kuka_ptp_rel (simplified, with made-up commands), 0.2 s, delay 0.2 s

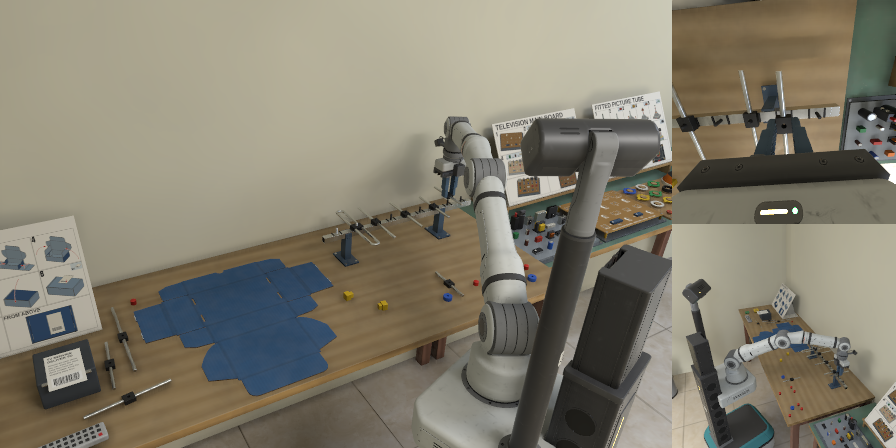R joints 47 55 41 0 84 -28, 555 -525 146, 0 1 -100, -31 -95 -1, 21. Torso joints 386. Base. Camera -329 1009 1003, 58 -65 -49, -74 -68 2

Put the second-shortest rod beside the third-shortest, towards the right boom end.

PTP_REL {A1 0.00, A2 0.10, A3 0.63, A4 0.00, A5 -0.73, A6 0.00}
GRIP(9.9)
